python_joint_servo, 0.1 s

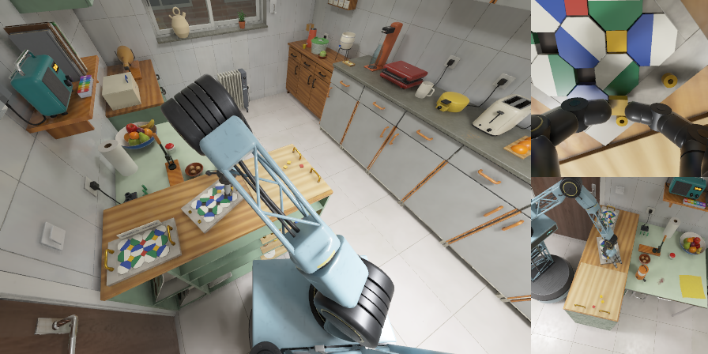R joints -50 50 -22 103 32 33 10, 615 365 49, 0 0 -100, 100 -5 0, 13, tips 0 -21 158, 30 118 163, 0 16 160, -30 113 166. Torso joints 623. Base. Camera 15 200 908, 62 -3 -79, -4 -100 0
arm.servo_j([-0.874, 0.879, -0.390, 1.792, 0.566, 0.580, 0.178])
arm.gripper.move(0.013)
arm.move_thumb(0.000, -0.021, 0.158)
arm.move_index(0.030, 0.118, 0.163)
arm.move_middle(0.000, 0.016, 0.160)
arm.move_ring(-0.030, 0.113, 0.166)
torso.move(0.623)
base.move(0.000, 0.000, 0.000)

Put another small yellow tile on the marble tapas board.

arm.servo_j([-0.916, 0.869, -0.372, 1.822, 0.559, 0.553, 0.185])
arm.gripper.move(0.000)
arm.move_thumb(0.000, -0.019, 0.157)
arm.move_index(0.030, 0.119, 0.163)
arm.move_middle(0.000, 0.013, 0.159)
